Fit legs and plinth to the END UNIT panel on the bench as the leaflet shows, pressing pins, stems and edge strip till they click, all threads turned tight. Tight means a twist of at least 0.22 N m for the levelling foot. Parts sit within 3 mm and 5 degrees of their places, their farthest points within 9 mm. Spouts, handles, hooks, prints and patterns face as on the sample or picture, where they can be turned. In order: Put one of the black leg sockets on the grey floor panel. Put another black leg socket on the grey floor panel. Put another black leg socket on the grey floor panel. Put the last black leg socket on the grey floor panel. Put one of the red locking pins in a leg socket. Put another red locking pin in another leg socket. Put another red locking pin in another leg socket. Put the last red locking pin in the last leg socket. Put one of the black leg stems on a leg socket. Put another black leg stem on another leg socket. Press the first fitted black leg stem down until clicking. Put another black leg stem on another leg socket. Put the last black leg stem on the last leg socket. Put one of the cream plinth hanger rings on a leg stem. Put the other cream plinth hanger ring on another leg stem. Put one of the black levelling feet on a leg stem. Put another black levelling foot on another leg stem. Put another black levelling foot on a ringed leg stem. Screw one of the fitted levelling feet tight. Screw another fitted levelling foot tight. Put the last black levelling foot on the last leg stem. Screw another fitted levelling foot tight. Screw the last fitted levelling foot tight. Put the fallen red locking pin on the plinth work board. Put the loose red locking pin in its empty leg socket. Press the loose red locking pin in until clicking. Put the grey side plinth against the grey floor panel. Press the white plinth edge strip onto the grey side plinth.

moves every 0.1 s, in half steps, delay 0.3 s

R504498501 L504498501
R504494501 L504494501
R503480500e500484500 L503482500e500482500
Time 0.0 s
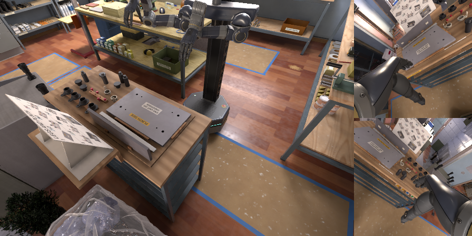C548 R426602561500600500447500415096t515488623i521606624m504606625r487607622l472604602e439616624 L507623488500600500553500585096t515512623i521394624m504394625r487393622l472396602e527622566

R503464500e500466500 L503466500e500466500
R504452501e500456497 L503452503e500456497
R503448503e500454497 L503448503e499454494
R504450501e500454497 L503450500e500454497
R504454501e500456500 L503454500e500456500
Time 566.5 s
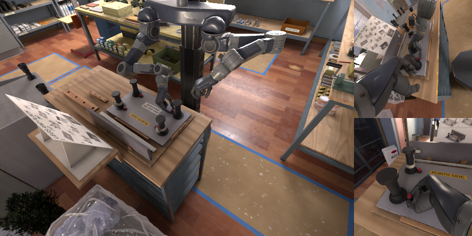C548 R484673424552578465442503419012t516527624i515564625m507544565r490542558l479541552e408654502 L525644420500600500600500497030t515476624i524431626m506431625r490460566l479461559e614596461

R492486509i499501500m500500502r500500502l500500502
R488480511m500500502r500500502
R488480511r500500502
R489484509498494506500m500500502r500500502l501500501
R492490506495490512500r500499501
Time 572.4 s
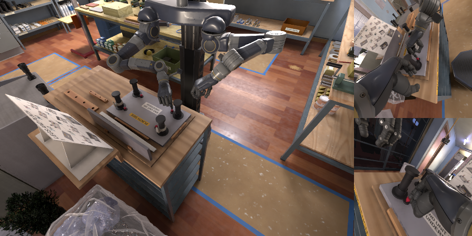C548 R485668425520590461500460408000t521544581i517548624m506543575r490540566l478539559e399637494 L525644420500600500600500497030t515476624i524431626m506431625r490460566l479461559e614596461

R500506500
R499506502
R499508502
R499508502i500501500
R500508503
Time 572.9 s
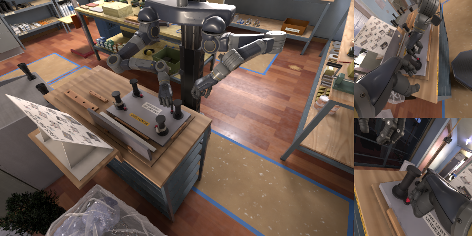C548 R485669424516592464502463407000t521544581i517548624m506543575r490540566l478539559e401635491 L525644420500600500600500497030t515476624i524431626m506431625r490460566l479461559e614596461

Ri500501501
Ri499503501
Ri501496499
Ri501494498
hold
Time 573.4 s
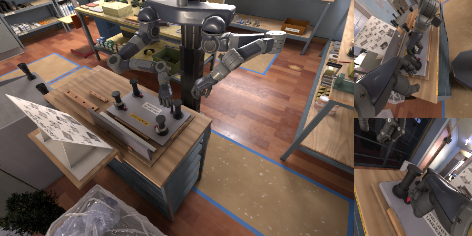C548 R485669424516592463502462407000t521544581i517551625m506543575r490540566l478539559e401636491 L525644420500600500600500497030t515476624i524431626m506431625r490460566l479461559e614596461

R499504504i501494498
R498504509i501494498
R498506509
R499510507i501493498
R499512507
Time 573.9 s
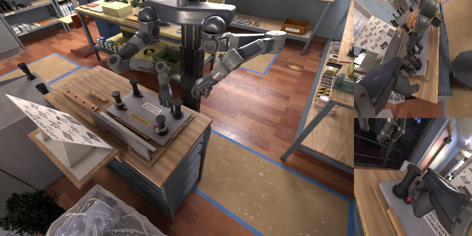C548 R485669424516592463502462407000t521544581i517551625m506543575r490540566l478539559e401636491 L525644420500600500600500497030t515476624i524431626m506431625r490460566l479461559e614596461

Ri500494498
Ri501492497
Ri501491497
hold
R499514504e500498497
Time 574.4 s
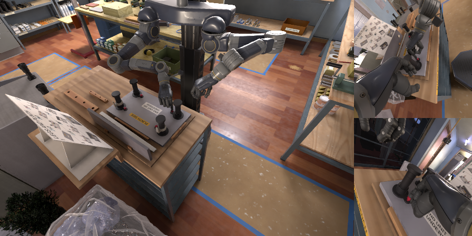C548 R485670425516591462502462408000t521544581i517551625m506543575r490540566l478539559e401637492 L525644420500600500600500497030t515476624i524431626m506431625r490460566l479461559e614596461

R501516506i501491497e500498497
R499518507
hold
Ri502491496
hold
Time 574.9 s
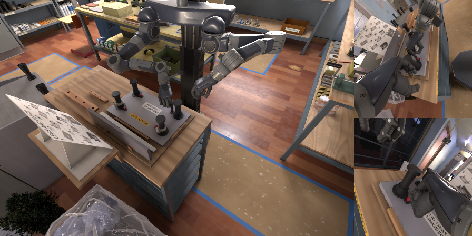C548 R485670425516591462502461408000t521544581i517549625m506543575r490540566l478539559e400636491 L525644420500600500600500497030t515476624i524431626m506431625r490460566l479461559e614596461

Ri502490496
R501518506
R502520507i501489496
R502522507
hold
